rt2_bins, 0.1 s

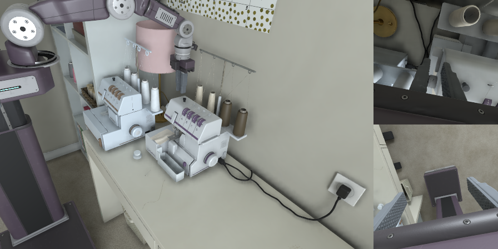R 407 9 506, 0 0 -100, 0 -100 0, 110. L 176 700 277, 0 0 -100, 100 0 0, 22. Camera 939 96 740, -63 54 -56, 62 78 6

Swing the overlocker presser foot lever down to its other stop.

0 128 128 128 128 128 128 0 131 121 139 129 128 128 147
